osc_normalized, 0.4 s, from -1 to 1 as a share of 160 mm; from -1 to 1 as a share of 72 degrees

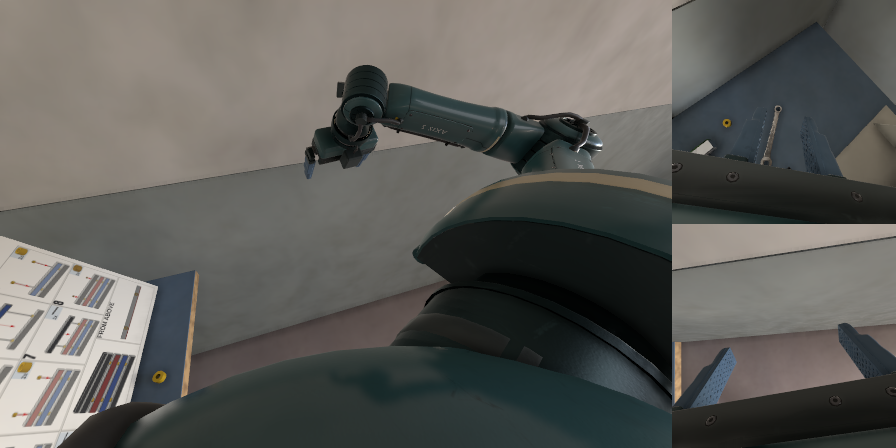R 449 -364 307, 51 -15 -85, -30 -96 0, 110. L 497 563 276, 62 15 -77, 24 -97 1, 38. Base. Camera 90 -54 605, 53 -46 -71, -66 -75 0

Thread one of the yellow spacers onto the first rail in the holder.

[0.000, 0.000, 0.000, 0.000, 0.000, 0.000, -1.00, 0.025, 0.400, -0.420, 0.005, -0.021, 0.148, 0.32, 0.000, 0.000, 0.000]
